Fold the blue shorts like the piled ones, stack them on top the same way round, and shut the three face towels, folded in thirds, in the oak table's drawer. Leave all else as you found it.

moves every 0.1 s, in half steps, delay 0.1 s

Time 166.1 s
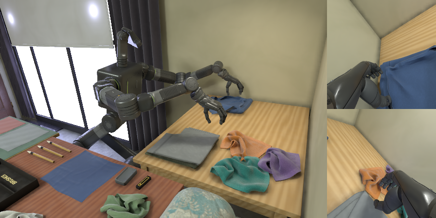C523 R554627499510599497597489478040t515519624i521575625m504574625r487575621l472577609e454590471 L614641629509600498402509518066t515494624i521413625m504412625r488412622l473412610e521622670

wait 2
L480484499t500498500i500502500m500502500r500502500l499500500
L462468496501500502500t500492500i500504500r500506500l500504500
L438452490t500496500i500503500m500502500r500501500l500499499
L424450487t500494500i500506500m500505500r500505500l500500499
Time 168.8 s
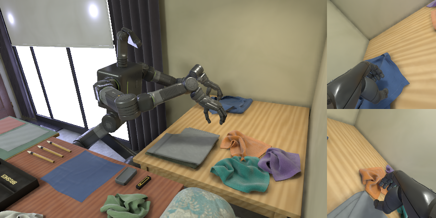C523 R554627499510599497597490478040t515519624i521575625m504574625r487575621l472577609e455590471 L570640591503600500401503511031t515474623i521429625m504428625r488426622l473425609e520633657

L488510470
hold
hold
hold
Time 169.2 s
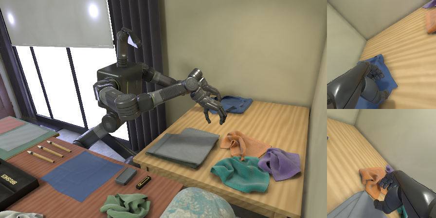C523 R554627499510599497597489478040t515519624i521575625m504574625r487575621l472577609e455590471 L568642586503600500401503510036t515478624i521428626m504427626r488427622l473425609e520633654

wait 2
L501498502
L501498502500498500500
L499498503
hold
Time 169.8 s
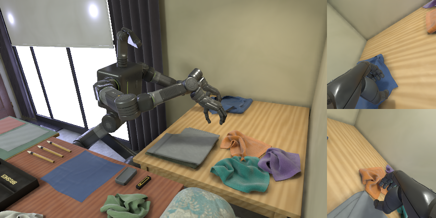C523 R554627499510599497597489478040t515519624i521574625m504574625r487575621l472577609e455590471 L568642586503600500401503510036t515479624i521428626m504427626r488427622l473425609e520633654

hold
hold
L498506501499506498500i500499500l500499500
L498516501499514498500t500502500i500498500m500498500r500499500l500498500
L497528503499522498500
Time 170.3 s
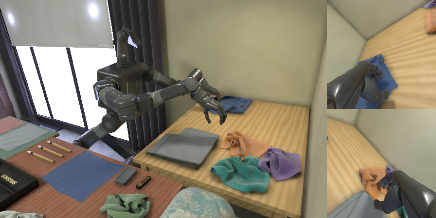C523 R554627499510599497597489478040t515519624i521575625m504574625r487575621l472577609e455590471 L568643586504600499401504512036t515479624i521427626m504427626r488427622l473425609e519634654

L497534503499526498500
L496540501500520500500
L498540501500512500500
L498534501
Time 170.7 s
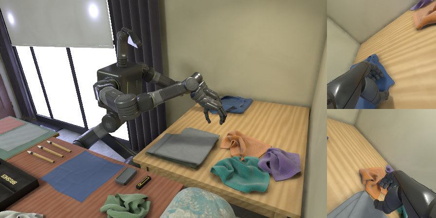C523 R554627499510599497597489478040t515519624i521574625m504574625r487575621l472577609e455590471 L568650586504600499403504526040t515480624i521426626m504425626r488426622l473423609e517637660

L498524501
L498514501
hold
Lr500499499
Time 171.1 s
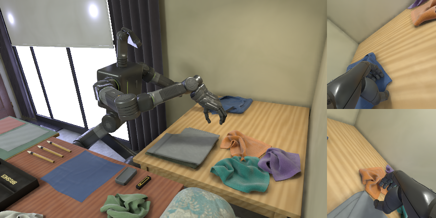C523 R554627499510599497597489478040t515519624i521575625m504574625r487575621l472577609e455590471 L568654586504600498404505527040t515481624i521426626m504425626r488426622l473423609e515639661

hold
Lm500501500
Lt500500501
Lt500498500i500502499r500504501l500504500
L500504500t501491499i500506499m500503499r500507501l500507500
Lt502480496i500511498m500506498
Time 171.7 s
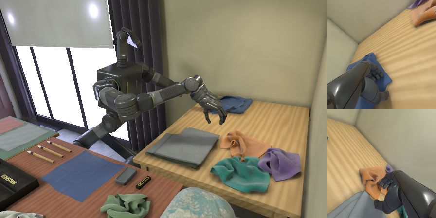C523 R554627499510599497597490478040t515519624i521574625m504574625r487575621l472577609e455590471 L568654586504600498404504527039t515481624i521427625m504426626r488426621l473424609e515639661

L503504501t503467490i500516496m500509497
L501502502499500498500t503469488i499517495m500510497r500504500l500503500
Lt503476489i499516495m500510498r500505500l500505500
L498500501499500498500t502485493m500508499r500505500l500506500
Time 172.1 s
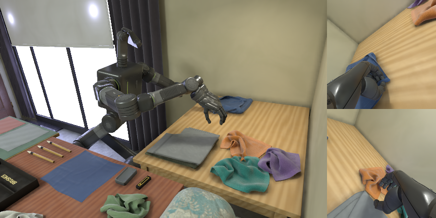C523 R554627499510599497597490478040t515519624i521575625m504574625r487575621l472577609e455590471 L569655586504600498404504527003t517455618i521440622m504435623r488433622l473430609e515639661

L500500500t501489496i500512497r500505500l500506500
Li500513497m501506499r500505500l500505500
L500500500499500498500t501492497i500511497r500504500l500504500
L500502500t501489496i499512497m500506499r500504500l500503500
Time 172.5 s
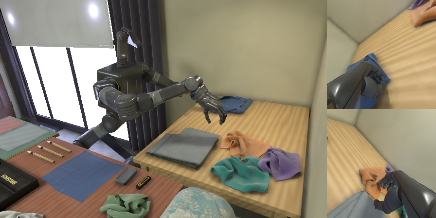C523 R554627499510599497597489478040t515519624i521575625m504574625r487575621l472577609e455590471 L569654586505600498404506527000t517455619i521441624m504439624r488440622l473438609e515639661

L500502500t501490497i499511497r500503500l500503500
Lt502482491i499515494m500508497r500503499
L501502502502500499500t502482491i500515494m501508497r500503499l500503500
L503502501501500497500t503475486i500520491m501510496
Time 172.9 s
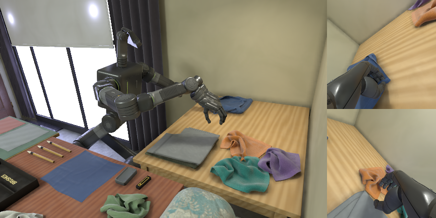C523 R554627499510599497597489478040t515519624i521575625m504574625r487575621l472577609e455590471 L569654586507600498404507527000t516455620i520442625m504441624r488444621l473442609e515639661

Lt504473485i499521491m501510496
Lt503472483i496521490m500510496r500501500l500501500
L500502500499500498500t504472483i491518492m500510496r500502500l500502500
Li491518492m500511496
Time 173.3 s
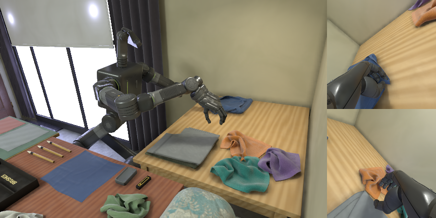C523 R554627499510599497597489478040t515519624i521574625m504574625r487575621l472577609e455590471 L570654586508600498404508527000t515453620i527445624m504443624r488446621l473444609e515639661

Lt505472483i492519491r500502500l500502500
Lt505471483i491519491m501512496r500502500l500502500
Li494521490m501512495
Li495522490r500502500
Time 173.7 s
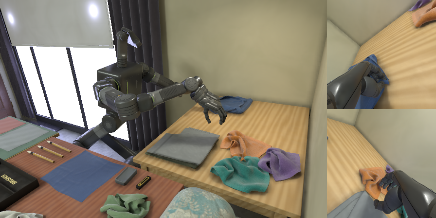C523 R554627499510599497597489478040t515519624i521574625m504574625r487575621l472577609e455590471 L570654586509600498404509527000t514452620i525444625m503443625r488448621l473447609e514639661

Lt507471481i495523489m502513494l500501500
Ll500501500
L499502503i497524488m502514494r500501500
L501494504
